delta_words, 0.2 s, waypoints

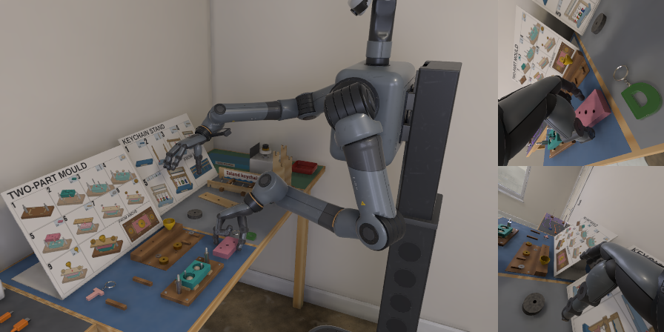R -220 524 1325, -17 91 -37, -72 -37 -58, 96, tips 17 -13 122, 29 106 123, 6 107 125, -18 107 121. L -63 656 1053, -18 90 -39, 95 6 -30, 39, tips 17 -8 123, 27 -84 125, 6 -44 75, -13 -40 67. Camera 682, 0 36 93, 100 -1 0

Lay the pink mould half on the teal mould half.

R right 0t500500500i500500500m500500500r500500500 L down 4 tipaway 0t500500500i500500500m500500501r500500501
